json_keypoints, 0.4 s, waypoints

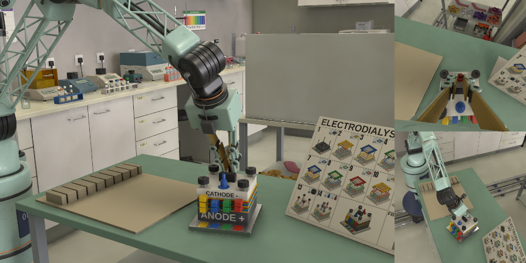R 893 -216 1000, 14 48 -87, 96 -27 0, 16. Base. Camera 1005 -1465 1397, -15 96 -23, 99 15 -3
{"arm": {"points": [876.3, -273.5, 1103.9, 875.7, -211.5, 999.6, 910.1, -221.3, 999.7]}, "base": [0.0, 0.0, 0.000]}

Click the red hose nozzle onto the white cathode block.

{"arm": {"points": [876.1, -273.1, 1092.5, 883.2, -213.3, 988.2, 902.4, -218.8, 988.3]}, "base": [0.1, 0.1, 0.000]}
